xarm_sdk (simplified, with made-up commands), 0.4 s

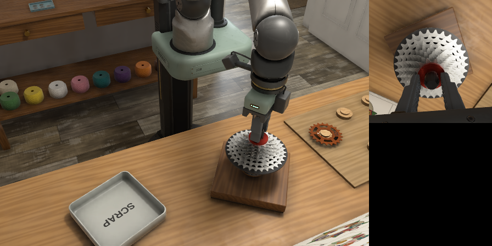R 646 -124 163, 0 0 -100, -56 83 0, 29. Base. Camera 1123 -512 711, -68 30 -66, 41 91 0
arm.set_servo_cartesian([645.9, -124.1, 162.5, 179.8, 0.1, -145.7])
arm.set_gripper_position(222)
base.move(0.0, 0.0, 0.0)

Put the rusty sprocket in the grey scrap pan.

arm.set_servo_cartesian([645.0, -123.7, 171.3, 179.9, 0.1, -142.3])
arm.set_gripper_position(214)
